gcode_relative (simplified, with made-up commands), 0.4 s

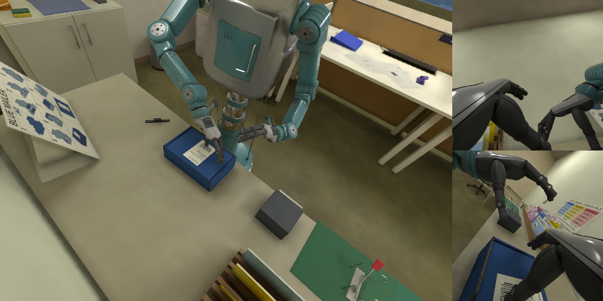R 467 172 108, 14 27 -95, 42 85 30, 96, tips 15 -12 122, 21 104 125, 4 107 125. L 412 244 196, 74 -60 -30, -49 -19 -85, 96, tips 15 12 123, 21 -106 124, 4 -106 126. Base. Camera 901 421 728, -58 -27 -77, -57 81 15

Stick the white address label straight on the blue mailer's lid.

T1 G91 G1 X0.0 Y0.4 Z-13.0
T1 M100 (thumb) 0.9 0.3 0.8
